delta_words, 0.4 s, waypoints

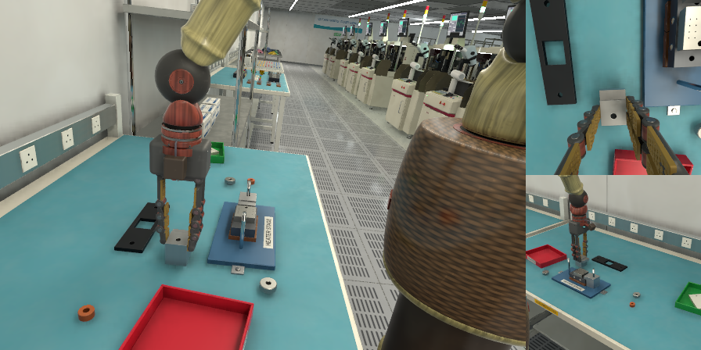R -115 352 532, -1 100 0, 100 1 -3, 39. Camera 1257, 4 38 92, 99 -11 0

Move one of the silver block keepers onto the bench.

R up 1 open 11
